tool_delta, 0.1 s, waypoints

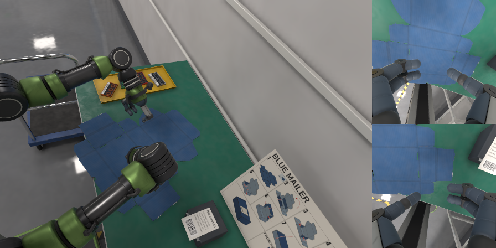R -21 708 348, 9 99 11, 75 0 -66, 46, tips 0 -32 130, 12 31 131, -12 31 131. L -73 715 599, 9 99 -8, 74 -12 -66, 46, tips 0 32 130, 12 -31 131, -12 -31 131. Base. Camera 913, 12 76 63, 99 -16 0

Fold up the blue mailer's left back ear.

R500500500500500500500t500500500i500500500m500500500 L500500500500500500501t500501500i500500500m500500500 B485582476
